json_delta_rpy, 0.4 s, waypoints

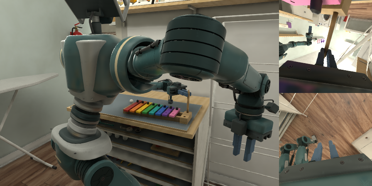R 189 -499 125, 0 0 -100, -21 -98 0, 23. L 502 -94 151, -28 -96 0, 96 -28 0, 10. Base. Camera -348 -666 460, 63 72 -29, 75 -66 -2

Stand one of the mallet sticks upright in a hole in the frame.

{"right": {"position": {"x": -0.1, "y": 0.3, "z": -0.1}}, "left": {"position": {"x": -0.2, "y": 0.0, "z": -10.1}, "grip": 0.00}, "base": {"forward": -0.1, "left": 0.0, "turn_left": 0.0}}
